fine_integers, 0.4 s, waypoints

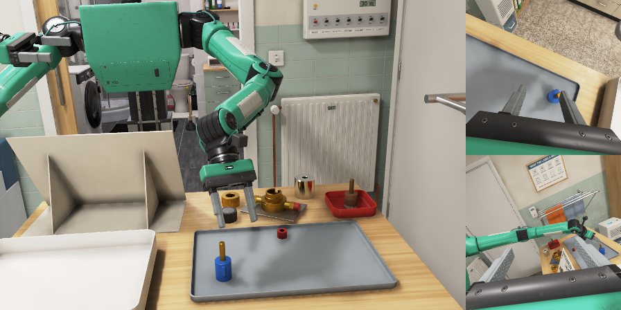R 559 -125 472, 13 99 -7, 96 -14 -23, 110. L 870 279 131, 57 13 -81, 23 -97 0, 60. Base. Camera 1676 222 551, -94 6 -32, 8 100 -4
55926,-12458,47229,-14505,-10068,-11034,11000,87033,27931,13119,-29045,-3424,-9400,5951,0,0,0

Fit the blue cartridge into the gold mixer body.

55920,-12582,47222,-14496,-10073,-11043,11000,89355,24728,11920,-29072,-3273,-9590,5951,1,1,2
